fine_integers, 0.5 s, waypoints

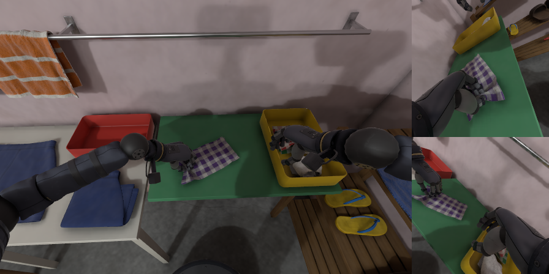R 435 -213 973, 10 13 -99, 92 37 15, 35, tips 15 22 124, 21 72 125, 4 72 125, -12 72 122, -27 74 110. L 469 73 833, 4 -9 -99, -43 90 -10, 3, tips 17 -43 121, 21 -58 124, 4 -62 124, -13 -61 121, -27 -63 109. Base. Head 0 50. Camera 126 0 1417, 64 0 -77, 0 -100 0
43489,-21289,97328,17340,25925,2664,3456,1535,2216,12443,2088,7177,12538,406,7166,12533,-1237,7173,12157,-2712,7415,10951,46895,7251,83298,-6886,30387,-1563,251,1655,-4273,12050,2109,-5803,12374,429,-6246,12402,-1268,-6132,12147,-2711,-6280,10937,0,0,0,-3,8743

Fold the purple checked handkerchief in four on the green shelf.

43589,-21265,97265,17300,25970,2651,3434,1518,2169,12439,2092,7225,12539,404,7158,12536,-1240,7165,12160,-2723,7472,10952,47122,6771,83010,-6830,30156,-2609,30,1652,-4896,11857,2019,-5232,12179,430,-5748,12315,-1269,-5605,12152,-2709,-5880,10937,37,-1,-2,18,8741
